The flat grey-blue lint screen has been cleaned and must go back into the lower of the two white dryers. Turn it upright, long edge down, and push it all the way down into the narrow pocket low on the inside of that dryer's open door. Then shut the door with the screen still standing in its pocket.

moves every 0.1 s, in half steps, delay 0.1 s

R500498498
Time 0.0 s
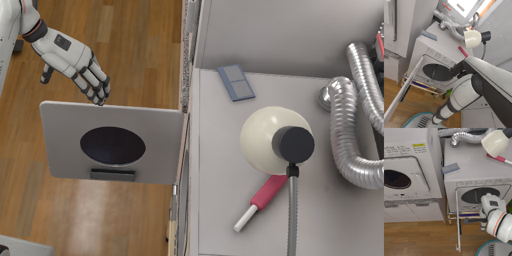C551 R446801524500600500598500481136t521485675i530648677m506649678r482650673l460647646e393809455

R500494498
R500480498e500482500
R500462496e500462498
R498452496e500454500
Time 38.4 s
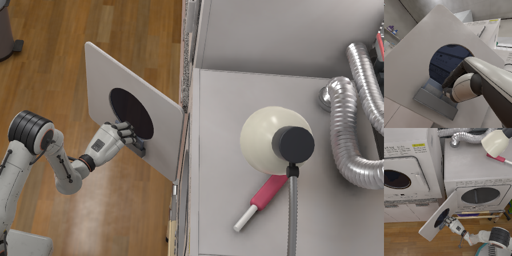C551 R475933591554555564535417542000t521560676i530576679m505582682r482570673l461573655e418827503

R499502492
R491484485
R484460479498504506500
R476434476499508506500i500496499m500495498
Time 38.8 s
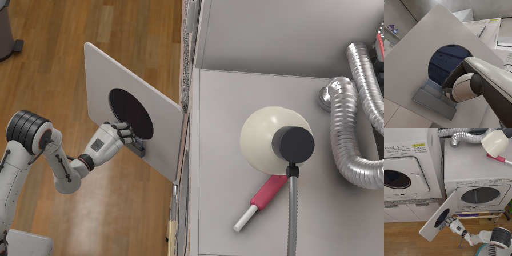C551 R474929589554557562538418543000t520558676i530574679m506572678r482570673l461573655e416822499

R470412473501512508500i500497499m500500499r500504500l500504500
R468402473501516512500m500501500
R470394477501518512500m501500500
R471390482501518512500m500499500
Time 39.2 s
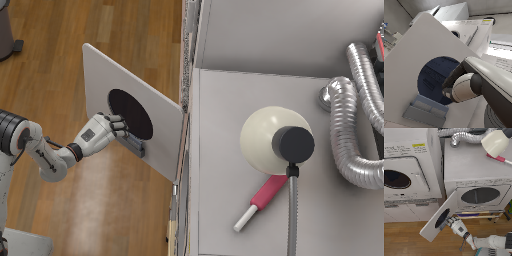C551 R467909583556561557548421538000t520558676i530574679m506573678r482573673l461576655e403807483

R477388486501518514500m500499500
R482388495501518516500
R488390503501520516500
R495386512501520516500
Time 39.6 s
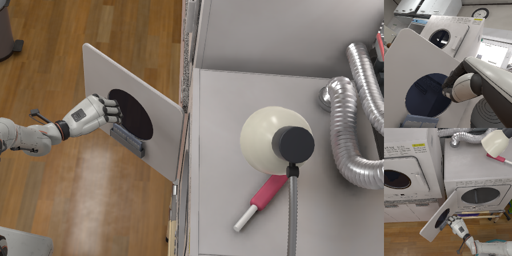C551 R464886582556567550562427529000t520558676i530574679m506572678r482574673l461577655e394797463

R502390520500518518500
R511390531500518518500
R519400542500518518500
R530406553500518518500
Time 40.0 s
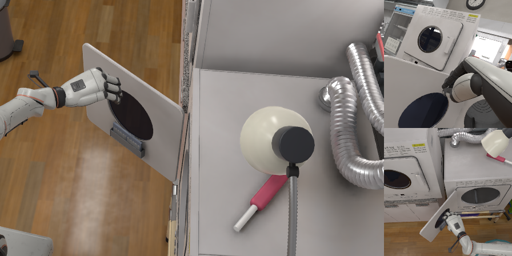C551 R465863588552574542575436519000t521558676i530574679m506572678r482574673l461577655e392796457

R539418561498516520500
R546430568498514520500
R550448572498512518500
R554466573499510516500
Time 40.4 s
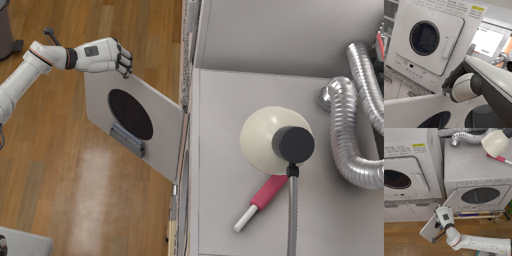C551 R474848603544583535586450511000t521558676i530574679m506572678r482574673l461577655e396800471

R556488575499506516500
R558506575497504514500
R554532569495502514500
R547560560493498511500t501502499i500498499
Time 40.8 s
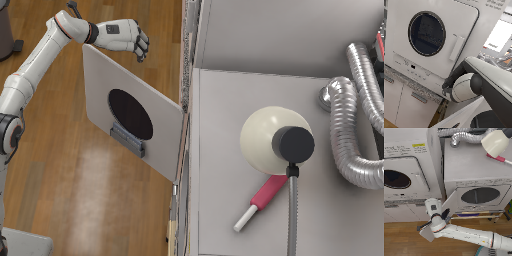C551 R485850619534589530592462510000t521558676i530574679m506572678r482574673l461577655e404812492

R537584541493494509500
R518596520494492505500
R506572502496492502500
R500536498
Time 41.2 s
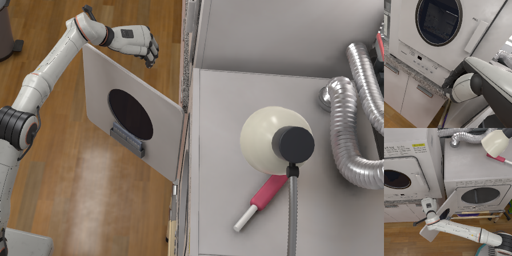C551 R489867625527593527593468517000t521558676i530574678m506572678r482574673l461577655e408820499

R500508496
hold
hold
hold
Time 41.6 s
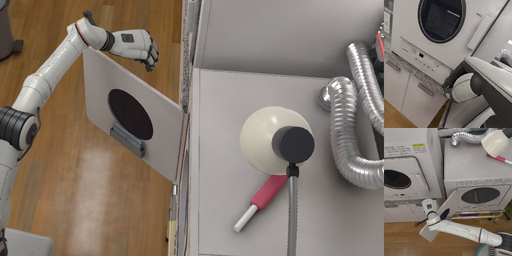C551 R489869625527592527593468517000t521558676i530574678m506572678r482574673l461577655e408819499

hold
R500500496
hold
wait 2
R488510481498500502500
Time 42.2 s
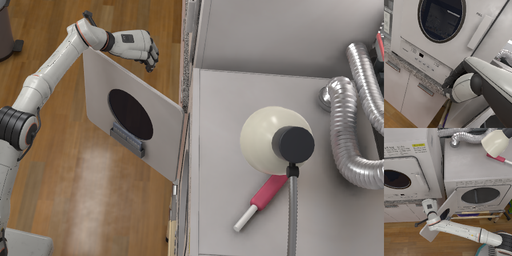C551 R490869625527592527593468517000t521558676i530574678m506572678r482574673l461577655e408819499

R471520463
R462514455498502502500
R456504450498506504500
R453498442497510508500
